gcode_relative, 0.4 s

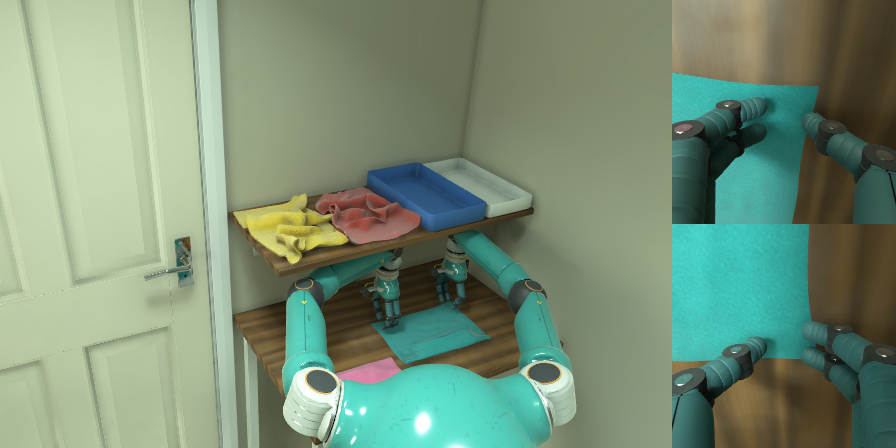R 696 -210 28, 0 1 -100, 93 38 0, 27, tips 0 -22 146, 12 22 147, -12 21 147. L 611 3 28, 0 0 -100, 93 37 0, 27, tips 0 23 146, 12 -22 146, -12 -22 146. Base. Camera -812 306 1069, 88 -10 -46, -9 -100 4

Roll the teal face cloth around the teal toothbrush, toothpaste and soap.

T1 G91 G1 X-0.1 Y0.3 Z-5.6 A0.0 B0.0 C0.0 S27.2
T2 G91 G1 X0.1 Y1.2 Z-5.6 A0.1 B-0.1 C0.0 S27.5
